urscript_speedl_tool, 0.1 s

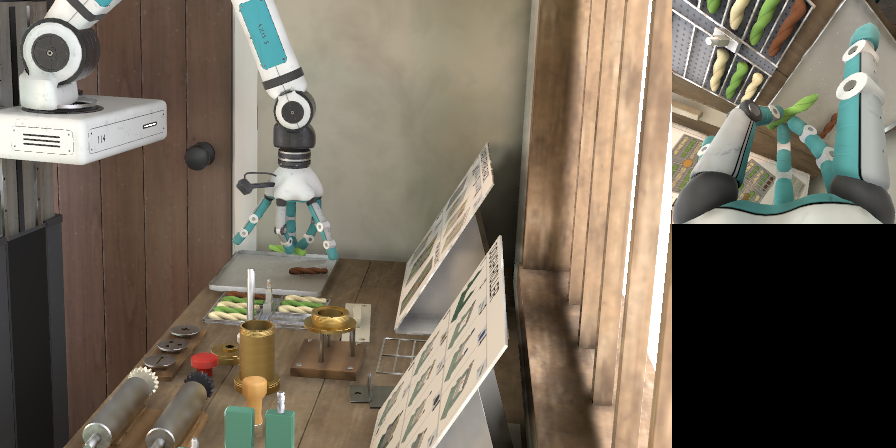R -67 506 1907, 0 100 0, 45 0 89, 11, tips 0 -14 146, 100 -33 140, 8 11 146, -8 11 145, -98 -32 141. Base. Camera 1423, 1 24 97, 100 -2 0

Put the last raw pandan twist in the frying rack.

speedl(in_tool([-0.036, -0.048, -0.002, 0.00, 0.00, 1.21]), a=5)
rq_move(255)
set_thumb([0.000, 0.000, 0.000])
set_index([0.000, 0.000, 0.000])
set_middle([0.000, 0.000, 0.000])
set_ring([0.000, 0.000, 0.000])
set_little([0.000, 0.000, 0.000])
set_base([0.000, 0.000, 0.00])
